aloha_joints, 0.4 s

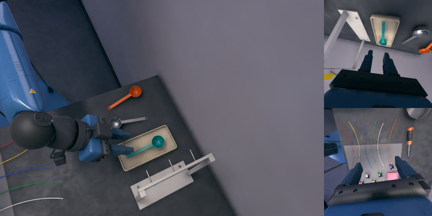R joints -33 20 98 5 -108 110, 482 71 246, 9 16 -98, 96 25 13, 94. L joints 9 0 88 -47 -72 86, 463 436 118, 16 74 -66, -99 11 -12, 32. Torso joints 815. Base. Camera 619 393 682, -36 27 -89, 34 93 15
[0.163, -0.004, 1.535, -0.825, -1.261, 1.506, 0.34, -0.579, 0.352, 1.707, 0.092, -1.892, 1.917, 1.00, 0.815, 0.000, 0.000, 0.000]

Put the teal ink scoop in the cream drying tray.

[0.127, -0.064, 1.656, -0.811, -1.259, 1.455, 0.34, -0.579, 0.351, 1.708, 0.091, -1.892, 1.917, 1.00, 0.815, 0.000, 0.000, 0.000]
